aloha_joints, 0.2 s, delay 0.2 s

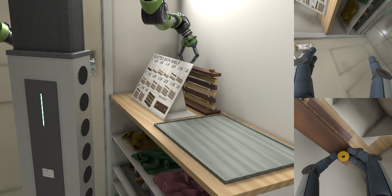R joints 7 33 57 -39 -86 -95, 656 -357 232, 0 1 -100, 0 100 1, 24, tips 0 -22 144, 12 19 145, -12 19 146. L joints -10 -48 111 0 -53 -1, 237 193 118, 75 -13 -64, -63 11 -77, 126, tips 0 75 145, 12 -74 147, -12 -74 147. Torso joints 843. Base. Camera -929 -583 475, 92 27 -28, 29 -96 2
[-0.166, -0.840, 1.933, 0.005, -0.917, -0.009, 1.00, 0.000, 0.075, 0.145, 0.012, -0.074, 0.147, -0.012, -0.074, 0.147, 0.117, 0.577, 1.001, -0.685, -1.506, -1.663, 0.19, 0.000, -0.022, 0.144, 0.012, 0.019, 0.145, -0.012, 0.019, 0.146, 0.843, 0.000, 0.000, 0.000]

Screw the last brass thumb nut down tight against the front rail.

[-0.165, -0.838, 1.932, 0.005, -0.918, -0.010, 1.00, 0.000, 0.075, 0.145, 0.012, -0.074, 0.147, -0.012, -0.074, 0.147, 0.186, 0.400, 1.284, -0.291, -1.044, -2.679, 0.21, 0.000, -0.023, 0.144, 0.012, 0.020, 0.146, -0.012, 0.019, 0.146, 0.844, 0.000, 0.000, 0.000]
